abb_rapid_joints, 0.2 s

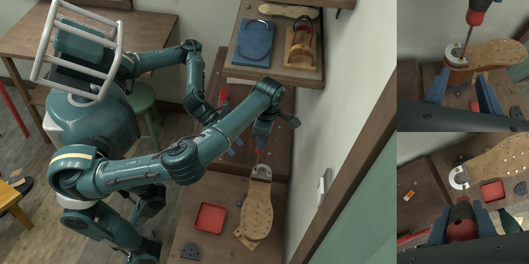R joints 117 10 -105 60 -64 94 68, 550 -56 366, 4 -1 -100, -34 -94 -1, 32. L joints 82 34 -83 124 -141 66 64, 479 -11 281, 67 -47 -57, -56 -83 1, 41. Torso joints 390. Base. Camera 367 -731 1186, -1 65 -76, 100 2 0
T_ROB_R: MoveAbsJ [116.6,9.8,-104.9,59.7,-64.5,93.8,67.6], vmax, fine, tool0;
T_ROB_R: g_MoveTo 32.5;
T_ROB_L: MoveAbsJ [82.5,33.7,-83.2,123.9,-141.2,65.7,64.0], vmax, fine, tool0;
T_ROB_L: g_MoveTo 41.3;
Set_torso [389.6];
Set_base [0.0,0.0,0.0];

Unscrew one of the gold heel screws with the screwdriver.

T_ROB_R: MoveAbsJ [114.5,11.0,-101.1,60.4,-67.2,94.6,37.5], vmax, fine, tool0;
T_ROB_R: g_MoveTo 0.0;
T_ROB_L: MoveAbsJ [82.6,33.6,-83.2,123.9,-141.1,65.8,63.9], vmax, fine, tool0;
